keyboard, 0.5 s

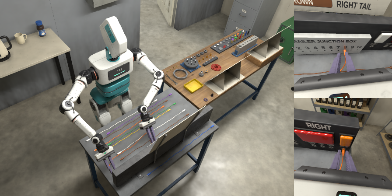R -160 1646 807, 44 71 -55, -79 1 -62, 19. L 123 1648 1068, 36 70 -62, -74 -19 -64, 19. Base. Camera 1716, 3 74 68, 100 -4 0

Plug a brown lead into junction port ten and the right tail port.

R> a4 r23 w51 i3 e17 L> d61 r23 w96 i3 q16 j3
